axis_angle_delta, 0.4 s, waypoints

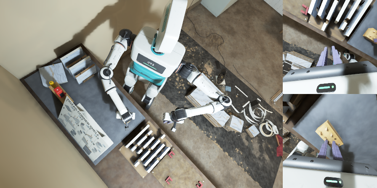R 451 -4 66, -27 -13 -95, 43 -90 0, 20. L 382 301 184, 0 0 -100, 30 -96 0, 19. Base. Camera 734 39 1317, -37 0 -93, -44 88 18

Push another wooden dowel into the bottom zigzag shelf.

right position: 0.0 0.0 0.0; rotation: -0.03 -1.00 0.08 0.4; gripper: 0.0
left position: 0.0 0.0 0.0
base: 0.0 0.0 0.0
